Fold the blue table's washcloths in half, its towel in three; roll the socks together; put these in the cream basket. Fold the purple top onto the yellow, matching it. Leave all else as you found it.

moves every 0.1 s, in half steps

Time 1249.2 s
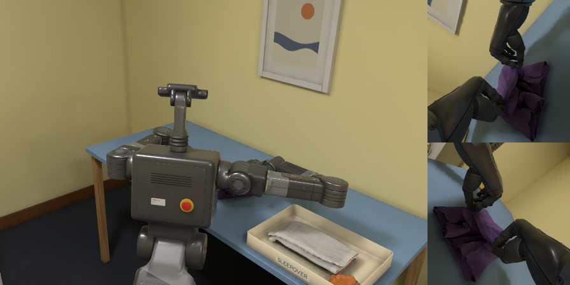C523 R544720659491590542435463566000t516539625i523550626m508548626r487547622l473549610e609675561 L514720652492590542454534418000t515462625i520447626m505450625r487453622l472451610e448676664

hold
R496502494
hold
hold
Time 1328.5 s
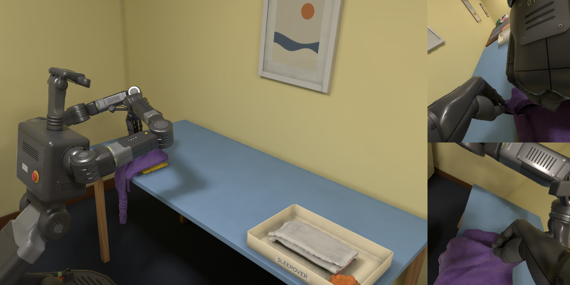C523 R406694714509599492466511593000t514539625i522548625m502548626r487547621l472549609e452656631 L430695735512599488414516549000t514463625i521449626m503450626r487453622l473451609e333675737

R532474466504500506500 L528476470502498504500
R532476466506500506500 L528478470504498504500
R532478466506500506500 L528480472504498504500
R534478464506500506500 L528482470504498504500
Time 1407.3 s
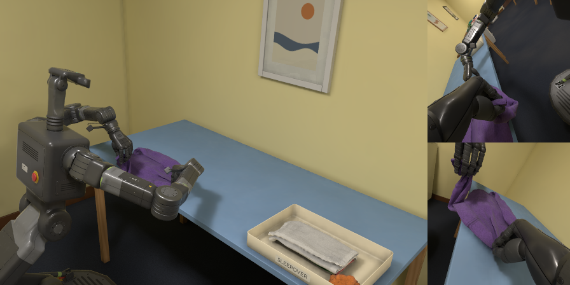C523 R461729659476594524470469590000t514539625i522548625m502548626r487547621l472549609e464687552 L401706672504600504425500566000t514460625i522450626m503453626r487453622l472451609e326674739

L528426530496494504500
L528434532496494504500
L530440534496494504500
L534450538496494502500
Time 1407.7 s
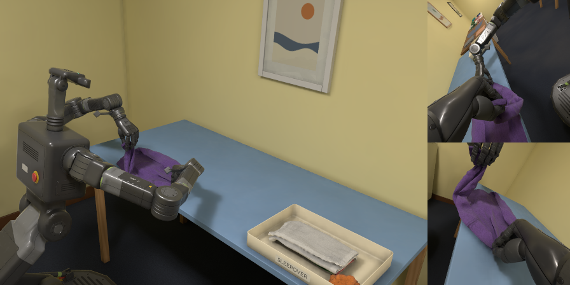C523 R461729659476594524470469590000t514539625i522548625m502548626r487547621l472549609e464687552 L407692678501600501422500563000t514460624i522450626m503453626r487453622l472451609e329668738

L538454540498492500500
L544460546500490500500
L548464550502490500500
L554470554502490500500
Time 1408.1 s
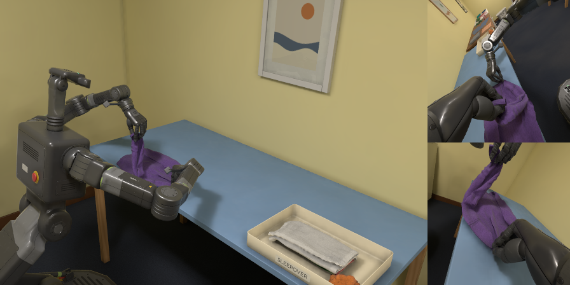C523 R461729659476594524470469590000t514539625i522548625m502548626r487547621l472549609e464687552 L416684687500600500419500558000t514460624i522450626m503453626r487453622l472451609e334664737

L552474554500490500500e526482490
L534484536
L512494516
L498498502502500498500
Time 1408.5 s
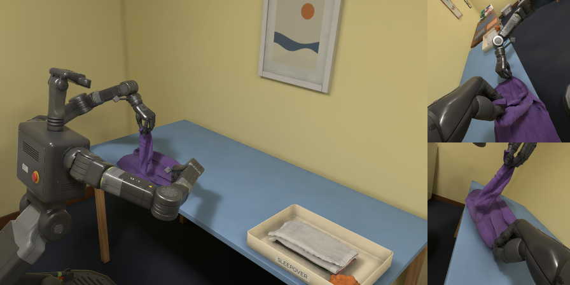C523 R461729659475594524470469590000t514539625i522548625m502548626r487547621l472549609e464687552 L423681695500600500416500555000t514460624i522450626m503453626r487453622l472451609e338662736

hold
hold
hold
hold
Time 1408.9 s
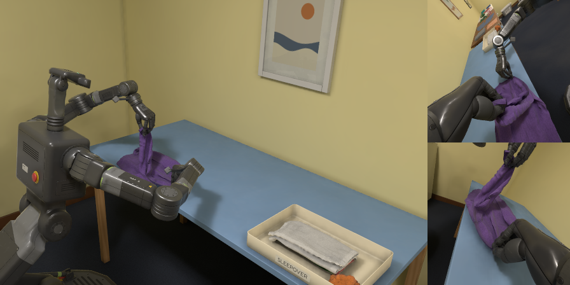C523 R461729659476594524470469590000t514539625i522548625m502548626r487547621l472549609e464687552 L423681695500600501416500555000t514460624i522450626m503453626r487453622l472451609e337662736

hold
hold
hold
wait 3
L514498512500494500500
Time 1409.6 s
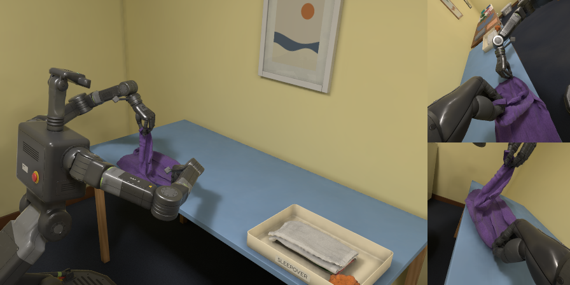C523 R461729659476594524470469590000t514539625i522548625m502548626r487547621l472549609e464687552 L423681695500600501416500555000t514460624i522450626m503453626r487453622l472451609e337662736

L530498526500488500500
L540500532500486500500
L540502532500486500500
L540502532500486498500
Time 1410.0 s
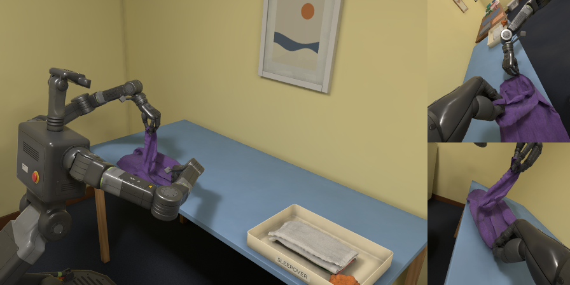C523 R461729659476594524470469590000t514539625i522548625m502548626r487547621l472549609e464687552 L431682700500600500412500548000t514460624i522450626m503453626r487453622l472451609e341662734

L538502532500484498500
L538506530500484500500
L538508530500484500500
L538510528500484500500e520494488
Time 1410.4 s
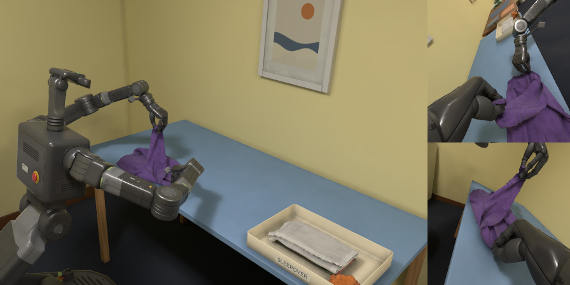C523 R461729659476594524470469590000t514539625i522548625m502548626r487547621l472549609e464687552 L439683706500600500407500538000t514460624i522450626m503453626r487453622l472451609e346662732

L538514530500484498500
L538516528502484498500
L534518526502484500500
L522510516
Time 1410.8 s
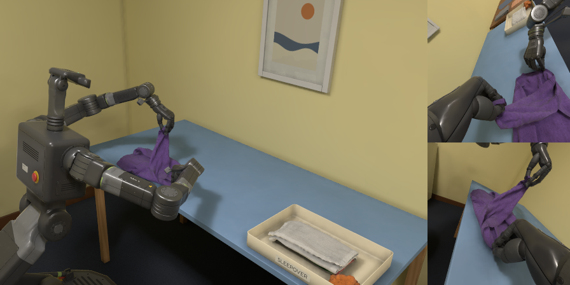C523 R461729659476594524470469590000t514539625i522548625m502548626r487547621l472549609e464687552 L447687712500600500404500527000t514460624i522450626m503453626r487453622l472451609e351661729

L506502508500496498500
L498498502500498498500
hold
hold
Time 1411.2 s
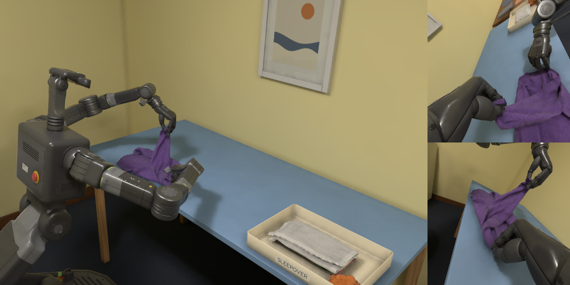C523 R461729659476594524470469590000t514539625i522548625m502548626r487547621l472549609e464687552 L448687713500600500403500525000t514460624i522450626m503453626r487453622l472451609e351662729

hold
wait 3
L504506510500496500500
L512516522500492500500
L516524528500490500500
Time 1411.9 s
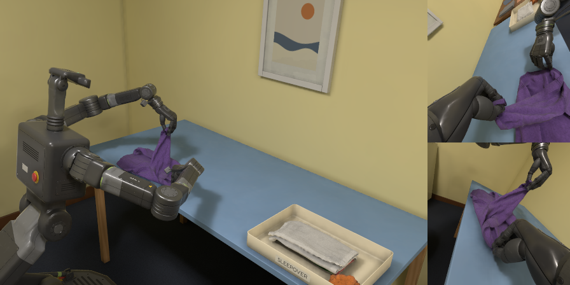C523 R461729659476594524470469590000t514539625i522548625m502548626r487547621l472549609e464687552 L450689715500600500403500523000t514460624i522450626m503453626r487453622l472451609e352662729

L516524528500490500500
L516524526500490500500
L516524526500490500500
L516522528500490498500
